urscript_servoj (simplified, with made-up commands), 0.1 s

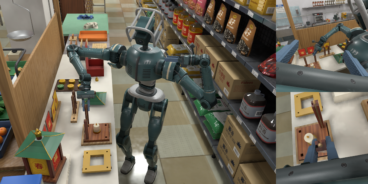R joints 103 67 -114 125 -116 41 36, 477 -200 180, 55 36 -75, 55 -84 0, 20. L joints 34 61 38 128 -39 76 -21, 236 234 548, 24 -97 -7, -93 -20 -32, 110. Torso joints 457. Base. Camera 1482 619 1154, -76 -35 -55, -43 90 4
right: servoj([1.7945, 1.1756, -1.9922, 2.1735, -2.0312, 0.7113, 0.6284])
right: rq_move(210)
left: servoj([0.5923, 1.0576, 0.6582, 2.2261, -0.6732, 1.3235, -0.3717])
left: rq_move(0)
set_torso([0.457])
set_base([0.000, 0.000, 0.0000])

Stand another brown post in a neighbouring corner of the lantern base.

right: servoj([1.7867, 1.1726, -1.9923, 2.1729, -2.0420, 0.7083, 0.6369])
right: rq_move(233)
set_base([0.000, 0.000, -0.0001])
